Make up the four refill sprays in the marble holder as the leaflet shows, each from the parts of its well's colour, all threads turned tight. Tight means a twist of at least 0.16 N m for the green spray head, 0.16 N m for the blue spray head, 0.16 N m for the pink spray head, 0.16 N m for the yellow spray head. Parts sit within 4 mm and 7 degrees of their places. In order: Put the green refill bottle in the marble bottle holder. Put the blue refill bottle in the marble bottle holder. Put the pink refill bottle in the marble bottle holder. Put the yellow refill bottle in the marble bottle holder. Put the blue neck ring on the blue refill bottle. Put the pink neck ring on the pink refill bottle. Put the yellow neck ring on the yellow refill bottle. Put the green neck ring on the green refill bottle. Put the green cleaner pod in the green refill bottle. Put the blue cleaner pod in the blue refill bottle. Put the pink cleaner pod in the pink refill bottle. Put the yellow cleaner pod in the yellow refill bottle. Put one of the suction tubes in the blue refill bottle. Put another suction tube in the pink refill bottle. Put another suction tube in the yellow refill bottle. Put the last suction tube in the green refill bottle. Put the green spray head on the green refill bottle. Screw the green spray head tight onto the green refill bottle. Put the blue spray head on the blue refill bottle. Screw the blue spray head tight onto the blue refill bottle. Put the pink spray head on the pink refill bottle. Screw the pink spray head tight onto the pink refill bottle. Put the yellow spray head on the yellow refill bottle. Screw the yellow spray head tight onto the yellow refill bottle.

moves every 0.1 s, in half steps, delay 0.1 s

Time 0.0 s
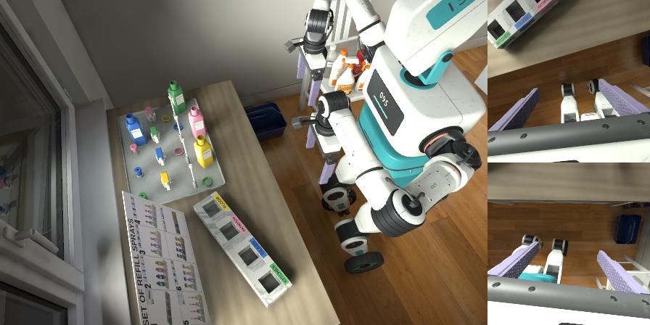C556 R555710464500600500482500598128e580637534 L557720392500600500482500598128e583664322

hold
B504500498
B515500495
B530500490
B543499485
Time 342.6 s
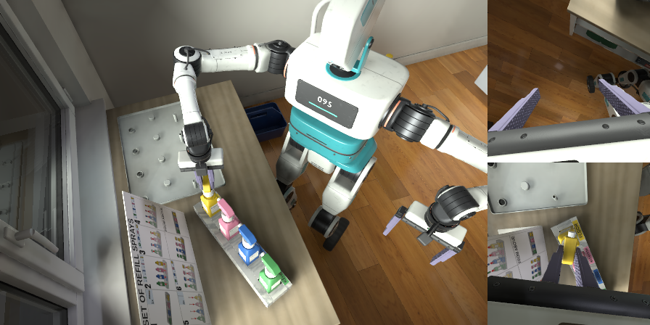C556 R469739384500600499600500499023e456672458 L617732328500600500422500563128e684687355

R502506499500598500500
R500506500498598501500
R500504500498598501500
R500504500497600500500
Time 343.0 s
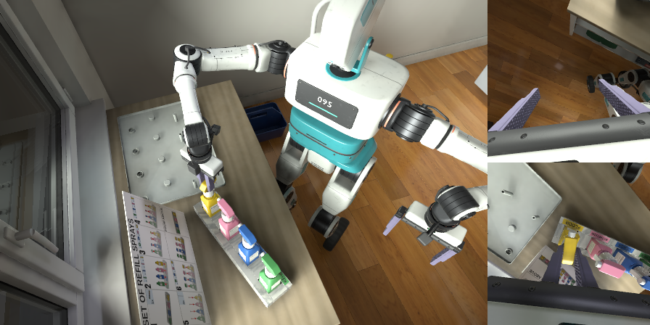C556 R469739384499600500573500432023e456670458 L617732328500600500422500563128e684687355

R500504500500600500500
R500504500500598500500e503488497
R500504500498598501500
R500504500498598501500
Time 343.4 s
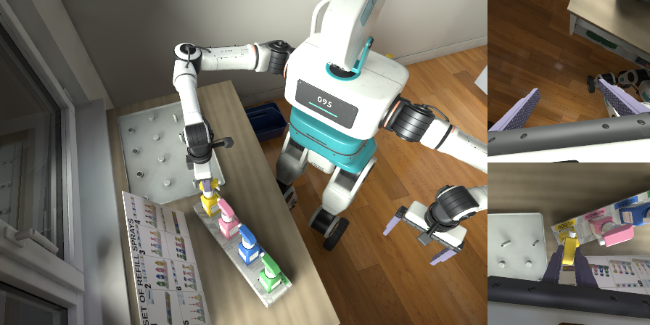C556 R469739384499600500507500400023e456669458 L617732328500600500422500563128e684687355

R499504498500598500500
R499504498500598500500
R500502497500598500500
R499502498498592501500e505486496
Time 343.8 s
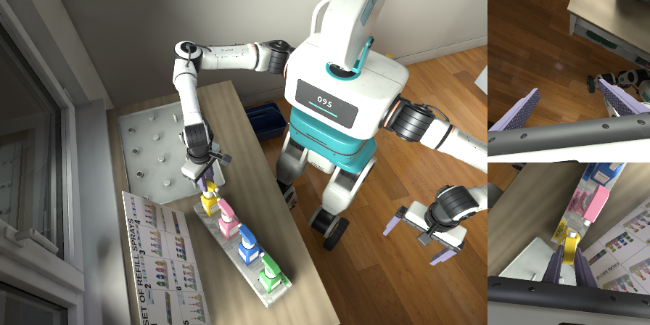C556 R469739384499600501438500422023e457668457 L617732328500600500422500563128e684687355

R499502498498558501500
hold
hold
hold
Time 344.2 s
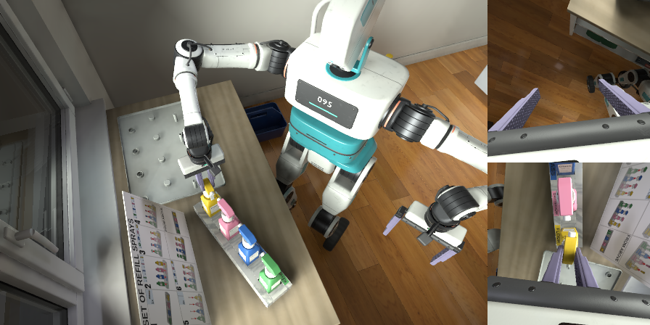C556 R469739384500600501410500456023e457666457 L617732328500600500422500563128e684687355

R500502500500500500540
R500502500500500500540
R500502500498500501540
R500502500498500501540
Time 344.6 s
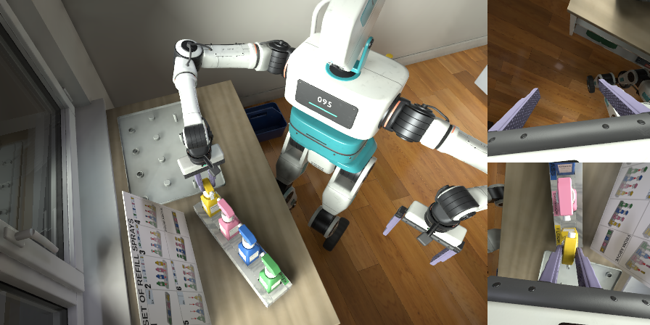C556 R469739383500600501410500456040e457666457 L617732328500600500422500563128e684687355

R500500500500500500540
R500500500500500500537
hold
hold
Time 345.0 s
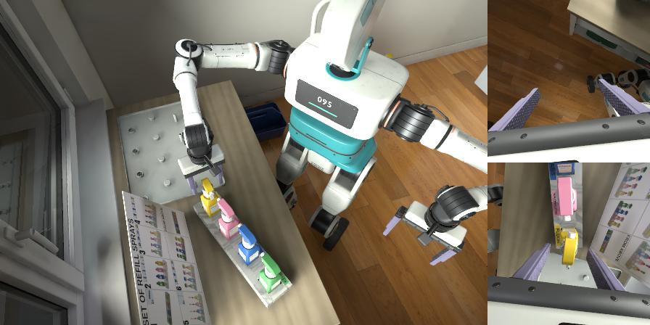C556 R469739383499600501410500456100e457666457 L617732328500600500422500563128e684687355

hold
hold
R500500500500476500500
R500500500500432500500
R500500500500400500500
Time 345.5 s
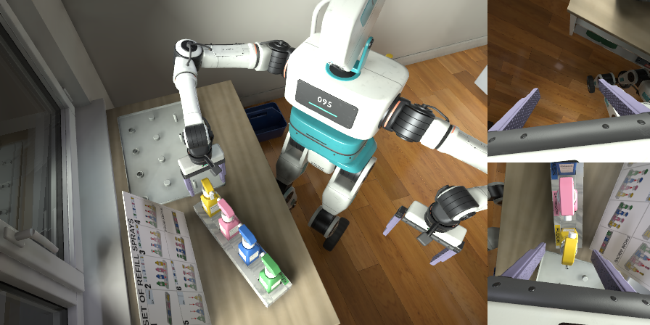C556 R469739383499600501414500450100e457666457 L617732328500600500422500563128e684687355

R500500500500392500500
R500500500501390502500
R500500500500390500500
R500500500500390500500e498504504
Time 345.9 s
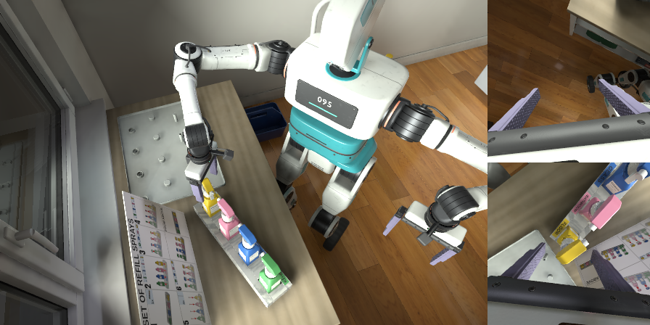C556 R469739384499600500475500403100e456669457 L617732328500600500422500563128e684687355

R500500500500392500500
R500500500500392500500
R500500500500390500500
R500500500500390500500
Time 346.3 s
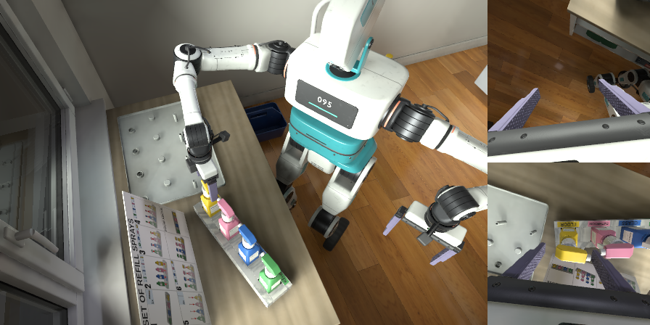C556 R469739383499600500555500417100e456670458 L617732328500600500422500563128e684687355

R500500500500392500500
R500500500500392500500e498504501
R500500500500390500500
R500500500500390500500
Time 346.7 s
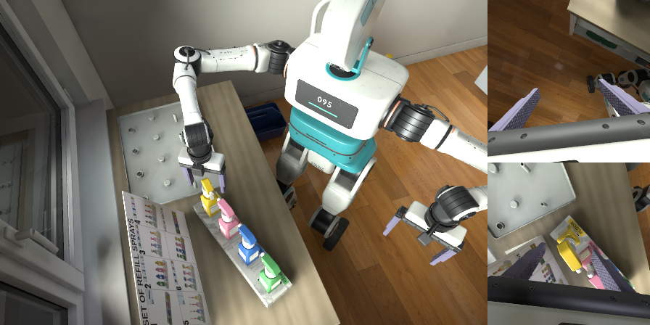C556 R469739383500600499599500485100e456672458 L617732328500600500422500563128e684687355

R500502500500392500500
R500500500500392500500e500502500
R498500501500390500500
R499500498500390500500
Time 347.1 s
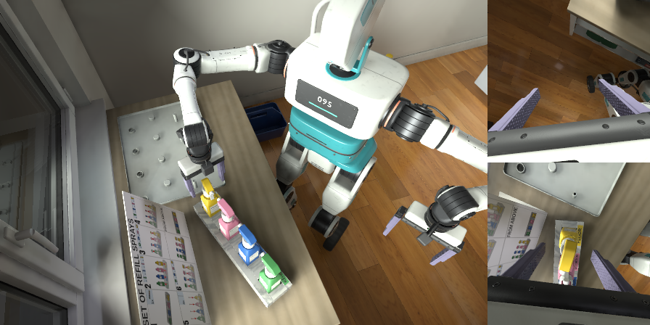C556 R469739384500600499577500564100e455674458 L617732328500600500422500563128e684687355

R500502500501392502500
R500500500501392502500
R500500500500390500500
R500500500500390500500e500500500
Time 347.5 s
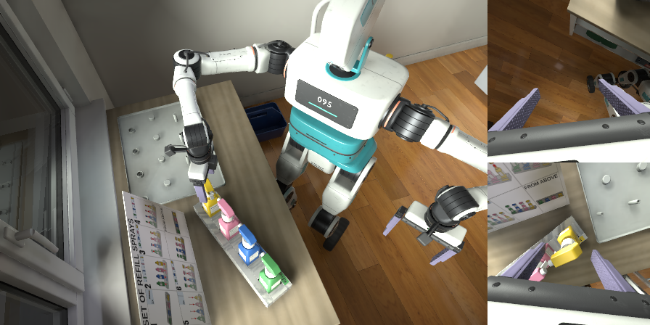C556 R469739384500600500505500600100e455675457 L617732328500600500422500563128e684687355

R500500500500392500500
R502500499500392500500
R500500500500392500500
R500500500500390500500
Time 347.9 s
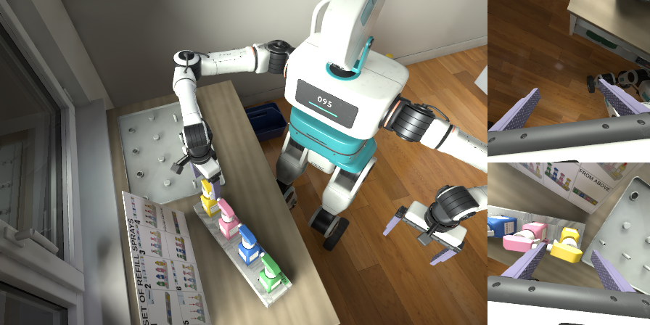C556 R469739383500600500429500570100e455676457 L617732328500600500422500563128e684687355

R500500500498390501500
R500500500498416501500e500498500
R498500501501460502500
hold
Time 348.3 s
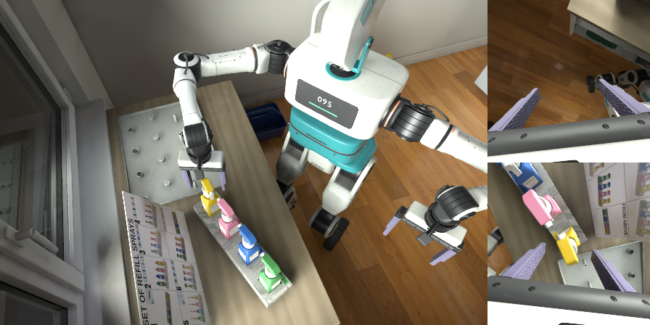C556 R469739383500600500400500499100e455677457 L617732328500600500422500563128e684687355

hold
R500500500500502500460
R500500500500502500460
R500500500500500500460
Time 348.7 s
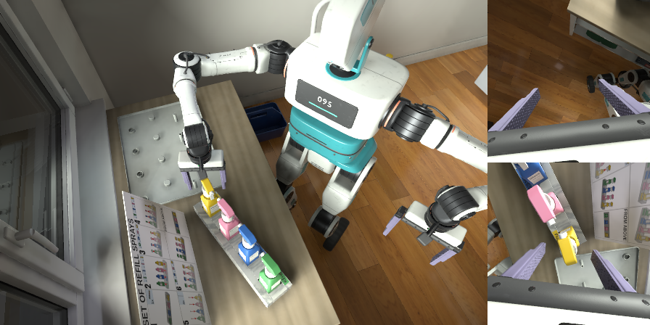C556 R469739384500600500400500497100e455677457 L617732328500600500422500563128e684687355

R500500500500500500460
R500500500500500500460
R500500500500500500460
R500500500500500500460
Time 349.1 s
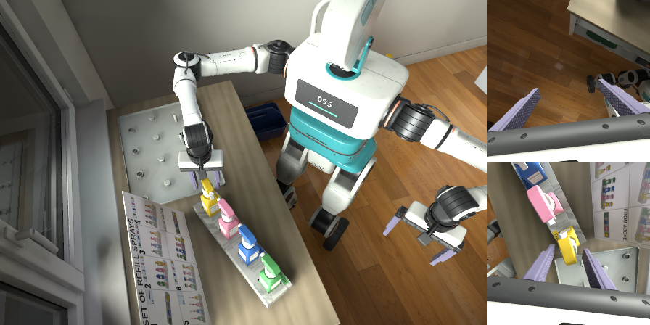C556 R469739384500600500400500498060e455677457 L617732328500600500422500563128e684687355

R500500500500500500460
R500500500500500500463
hold
R500500500500508500500
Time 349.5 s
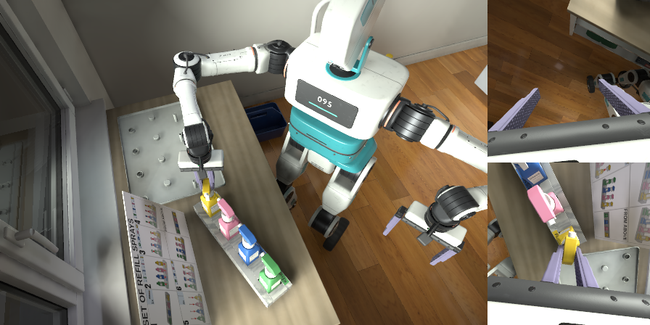C556 R469739384500600500400500498023e455677457 L617732328500600500422500563128e684687355

R500500500500546500500
R500500500500588500500
R500500500500606500500
R500500500500608500500
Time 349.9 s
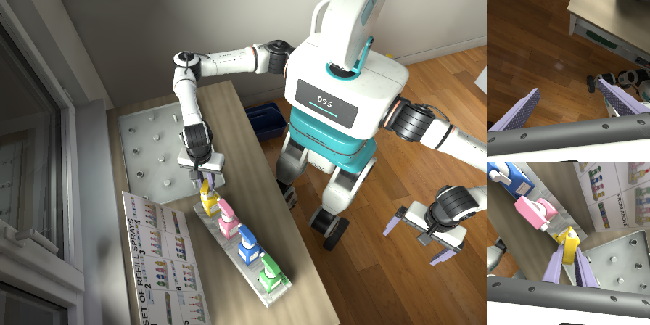C556 R469739384500600500405500532023e455677457 L617732328500600500422500563128e684687355

R499500498500610500500e501490502
R499500498500610500500
R500500500500610500500
R500500500498610501500
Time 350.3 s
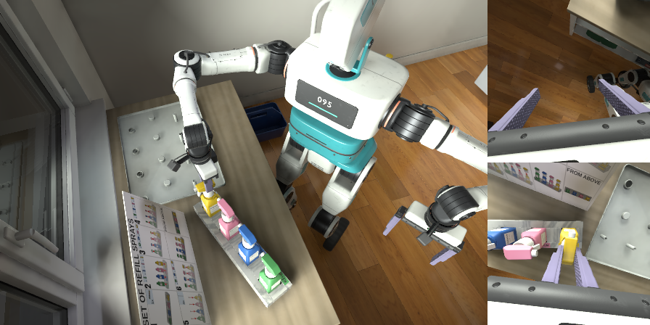C556 R469739384500600500470500595023e455675457 L617732328500600500422500563128e684687355

R500500500498608501500
R499500498500608500500e501490502
R499500498500610500500
R500500500500610500500
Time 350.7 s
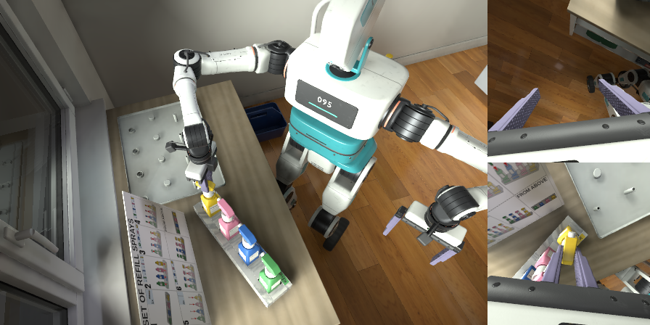C556 R469739384500600500550500587023e456674457 L617732328500600500422500563128e684687355

R500500500500610500500
R500500500498610501500
R500500500498610501500
R500500500500610500500e501490502
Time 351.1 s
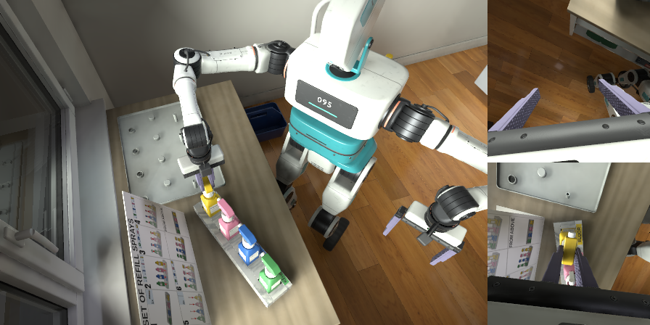C556 R469740384500600500595500531023e456673457 L617732328500600500422500563128e684687355

R499500498500608500500
R499500498500608500500
R500500500498610501500
R500500500498610501500
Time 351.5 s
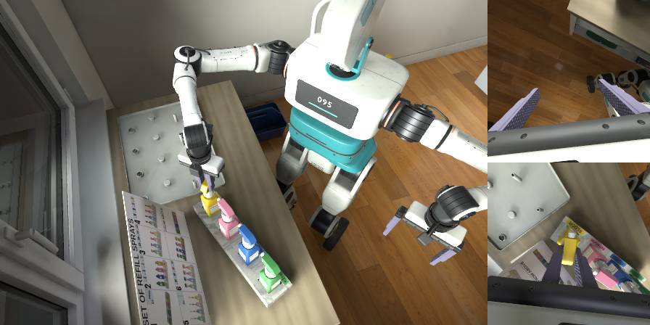C556 R469740384500600501587500450023e456672457 L617732328500600500422500563128e684687355

R499500498500610500500e501490502
R499500498500610500500
R502500499498608501500
R502500499498608501500
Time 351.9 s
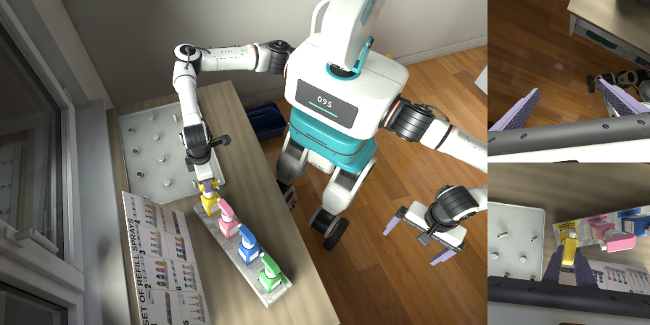C556 R469740384500600500510500401023e456670458 L617732328500600500422500563128e684687355

R499500498498610501500e503486500
R499500498500610500500
R499500498500610500500
R500500500498602501500
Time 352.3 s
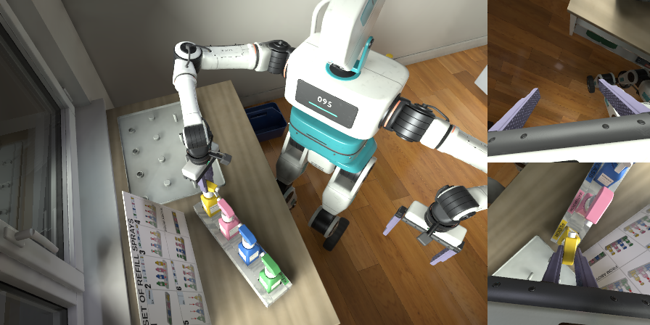C556 R469740384500600500433501426023e457668457 L617732328500600500422500563128e684687355

R500500500498562501500
R499500498500522500500
hold
hold
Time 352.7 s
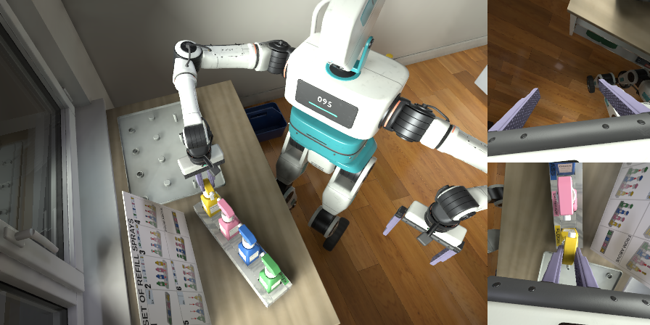C556 R469740384500600500410500456023e457667457 L617732328500600500422500563128e684687355

R500500500498500501540
R500500500498500501540
R500500500498500501540
R499500498500500500540
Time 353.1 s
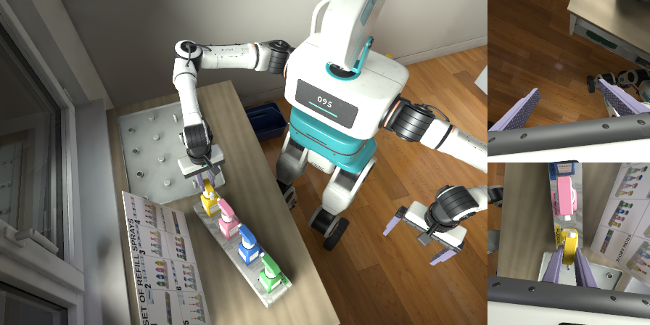C556 R469740384500600500410500456023e457667458 L617732328500600500422500563128e684687355

R500500500500500500540
R502500499500500500540
R500500500500500500537
hold
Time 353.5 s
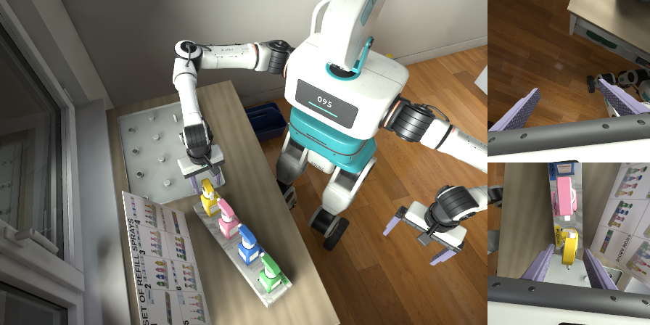C556 R469740383500600500410500456071e457667457 L617732328500600500422500563128e684687355

hold
hold
R500500500500492500500
R500500500500454500500
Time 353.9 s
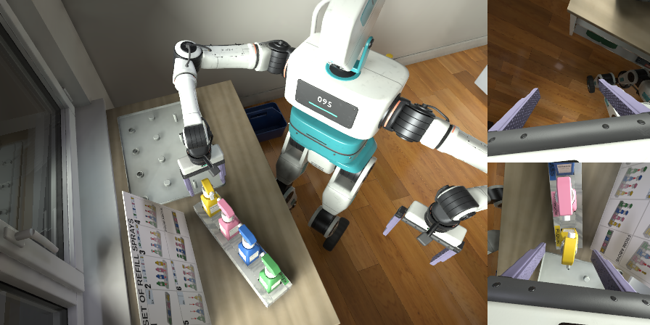C556 R469740383500600500410500456100e457667458 L617732328500600500422500563128e684687355

R500500500500412500500
R500502500500394500500e498506501
R500500500500390500500
R500498500500390500500
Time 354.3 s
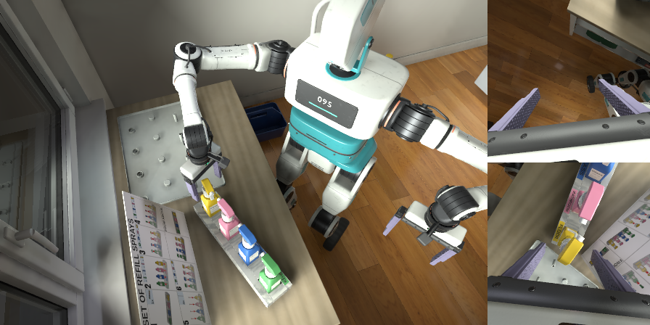C556 R469740383500600500456500410100e456669457 L617732328500600500422500563128e684687355

R500500500500392500500
R500502500498392501500
R500502500498390501500e500500500
R500500500500390500500
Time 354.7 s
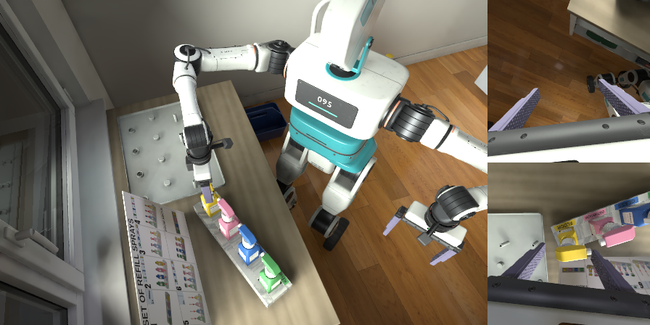C556 R469740384500600500537500407100e456671458 L617732328500600500422500563128e684687355

R500498500500392500500
R500500500500392500500
R500500500500390500500
R500500500500390500500
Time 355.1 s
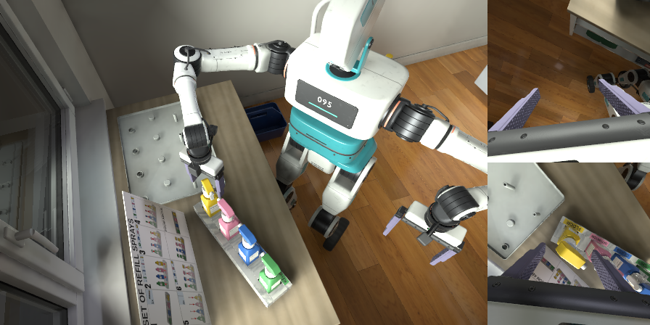C556 R469740383500600500594500465100e456672458 L617732328500600500422500563128e684687355

R500500500500392500500
R500500500500392500500
R500500500500390500500e500500500
R500500500500390500500
